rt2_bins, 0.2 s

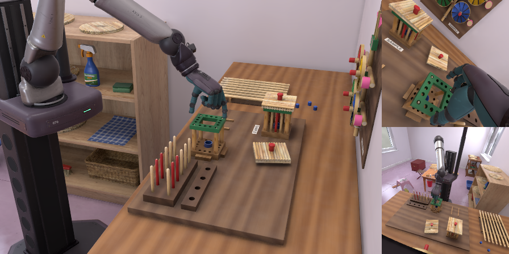R 520 273 158, 1 -5 -100, 93 38 -1, 62, tips 15 -6 124, 15 99 125, 6 43 75, -10 40 66, -21 39 60. Base. Camera 1224 -633 684, -58 68 -45, 76 65 0

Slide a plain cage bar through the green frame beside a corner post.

0 130 122 128 129 127 130 140 128 133 128 128 122 128 128 128 128 128 128 128 128 128 128 128 128 128
